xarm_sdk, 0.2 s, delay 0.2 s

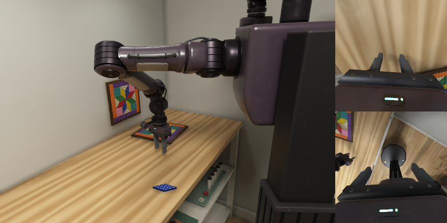R 307 27 471, 0 0 -100, 0 -100 0, 110. L 251 418 48, 0 1 -100, 72 70 0, 45. Base. Camera -601 308 528, 94 8 -33, 7 -100 -4
right.set_servo_cartesian([306.9, 27.4, 471.2, 179.9, 0.2, 0.0])
right.set_gripper_position(850)
left.set_servo_cartesian([251.2, 418.1, 48.0, 179.7, -0.2, 134.1])
left.set_gripper_position(344)
base.move(0.0, 0.0, 0.0)

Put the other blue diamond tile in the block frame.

right.set_servo_cartesian([306.1, 27.3, 471.4, 179.9, 0.1, 0.0])
left.set_servo_cartesian([136.9, 402.3, 47.6, 180.1, -0.1, 122.8])
base.move(0.1, 0.0, 0.0)
